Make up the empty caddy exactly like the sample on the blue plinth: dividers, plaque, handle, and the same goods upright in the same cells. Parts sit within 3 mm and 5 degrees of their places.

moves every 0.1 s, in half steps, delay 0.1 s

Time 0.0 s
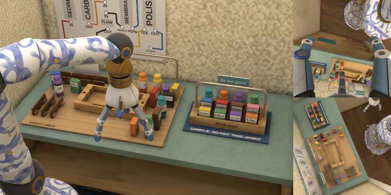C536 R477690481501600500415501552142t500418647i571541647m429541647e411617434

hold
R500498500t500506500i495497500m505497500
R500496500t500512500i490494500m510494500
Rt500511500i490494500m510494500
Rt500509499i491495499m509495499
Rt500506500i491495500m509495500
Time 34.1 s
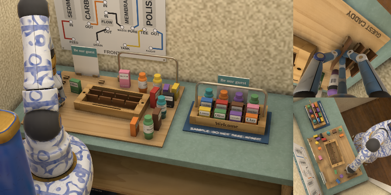C536 R397758603499600501404499527003t500488647i505505646m493506645e410634552

hold
Ri477483479m523485480
Rt500523486
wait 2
R497482500
R500462500500502500500
R506454501500512500500
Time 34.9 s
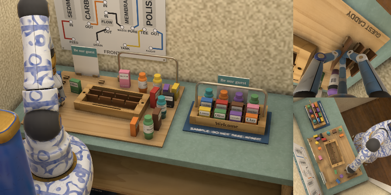C536 R397757603499600501404499527001t500489646i505505645m494505644e410633551

R511454504500522500500
R515464506500530500500t500523485i477483480m523485481
R518478506500534500500
R518486506499536498500
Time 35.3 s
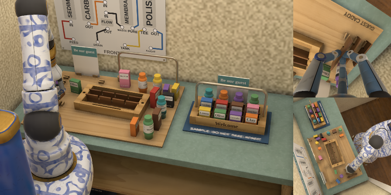C536 R399747604499600502409499541001t500489646i505505645m494505644e410629545

R518490506497536500500
R518492506500536500500
R519494505500536500500
R519496505500534500500
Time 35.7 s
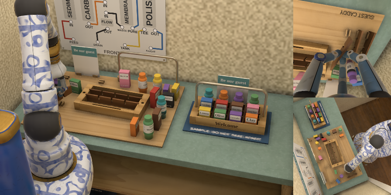C536 R403745605499600501424499565001t500489646i505505645m494505644e410629544

R518498506500536500500
R518498506500536500500t500524485i478483481
R518496506500536500500
R518496506500536500500
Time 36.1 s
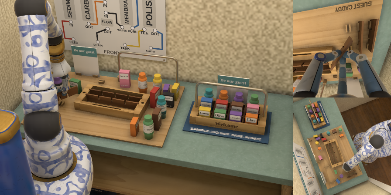C536 R407744606499600501444499583001t500489646i505505645m494505644e410629545

R518498506500534500500t500523486i476483479
R519498505500534500500
R518498503500536500500
R517498505500536500500
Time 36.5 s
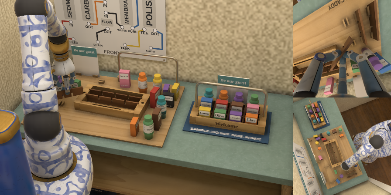C536 R411744608499600501469499595001t500489646i505505645m494505644e410629545

R518496506500536500500
R518496506499534498500
R518498506499534498500
R518498506500536500500
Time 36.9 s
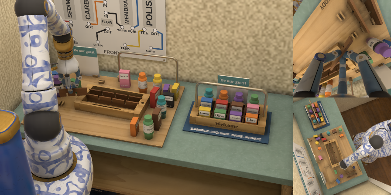C536 R415743609499600501497499600001t500489646i505505645m494505644e410630546

R519498505502536499500
R518498503502534499500
R517496505500536500500
R518496506500536500500
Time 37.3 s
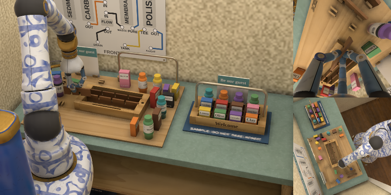C536 R419743610500600501524499597001t500489646i505505645m494505644e410630547

R518498506500536500500
R518498506500536500500
R519498505500536500500
R519498505500534500500
